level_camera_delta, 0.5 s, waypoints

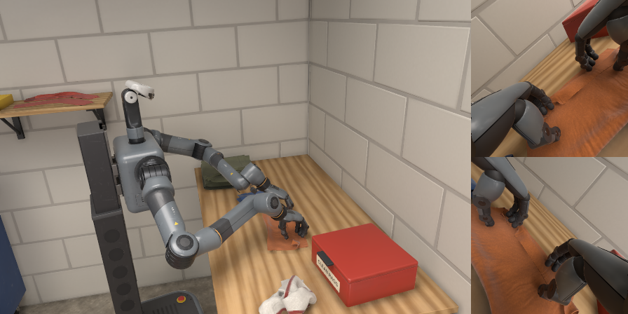R 170 825 1223, 7 100 6, 89 -9 44, 38, tips 18 21 123, 26 75 125, 6 75 125, -15 74 121. L 145 826 1385, 7 100 -4, -100 7 5, 36, tips 17 -22 123, 26 -75 125, 6 -74 125, -15 -74 121. Base. Camera 844, -2 37 93, 100 6 0

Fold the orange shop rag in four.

R506505503499500503558t500452492i503523500m500524499r498525499 L506505499500500503560t500549493i503476500m500475500r498475499 B500500500
